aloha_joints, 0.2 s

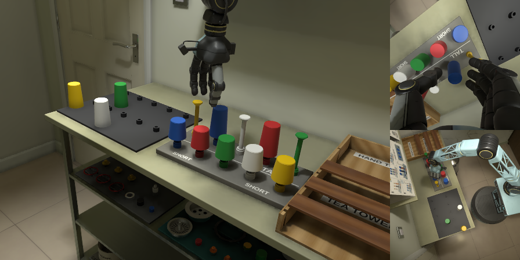R joints 32 39 6 92 0 49 -90, 703 -326 204, 3 5 -100, 46 88 6, 58, tips 0 -42 176, 30 39 178, 0 40 178, -30 39 178. Torso joints 609. Camera -3 -940 540, 65 61 -44, 70 -71 6
[0.560, 0.678, 0.097, 1.613, 0.000, 0.854, -1.572, 0.38, 0.000, -0.042, 0.176, 0.030, 0.039, 0.178, 0.000, 0.040, 0.178, -0.030, 0.039, 0.178, 0.609]

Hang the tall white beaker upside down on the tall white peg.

[0.514, 0.629, 0.104, 1.741, -0.003, 0.781, -1.524, 0.39, 0.000, -0.042, 0.175, 0.030, 0.039, 0.178, 0.000, 0.040, 0.179, -0.030, 0.039, 0.178, 0.609]
